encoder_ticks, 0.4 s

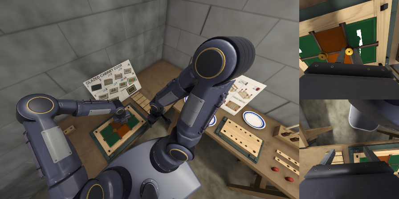R joints -33 16 -31 144 -28 26 12, 263 -199 134, 1 0 -100, -29 96 0, 91. L joints -6 63 27 104 -66 48 -100, 402 -8 38, 1 0 -100, -2 -100 0, 24. Torso joints 582. Base. Camera 37 -35 768, 52 -27 -81, -46 -89 0
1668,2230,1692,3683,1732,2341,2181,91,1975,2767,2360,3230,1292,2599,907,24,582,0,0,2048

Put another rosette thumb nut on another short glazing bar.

1668,2230,1692,3683,1732,2341,2181,91,2013,2789,2411,3232,1243,2639,514,39,582,0,0,2048
